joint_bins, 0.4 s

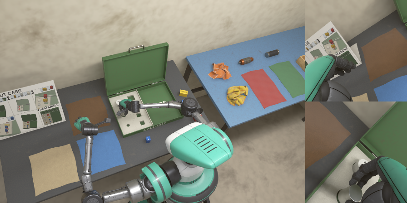R joints 88 9 -85 76 -134 77 -110, 598 66 69, -1 1 -100, 100 0 -1, 24, tips 15 25 125, 24 63 125, 6 64 126, -10 43 56, -22 42 51. L joints 99 82 -62 110 83 -85 28, 481 363 284, 0 -1 -100, -100 0 0, 96, tips 15 12 123, 21 -106 124, 4 -106 125, -13 -107 122, -28 -104 102. Torso joints 239. Base. Camera -191 549 1637, 41 -37 -83, -53 -84 12

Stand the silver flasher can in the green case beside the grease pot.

126 128 126 127 126 125 129 25 128 128 128 128 128 128 128 128 128 128 128 128 128 128 128 128 128 128 128 128 128 128 255 128 128 128 128 128 128 128 128 128 128 128 128 128 128 128 128 128 128 128
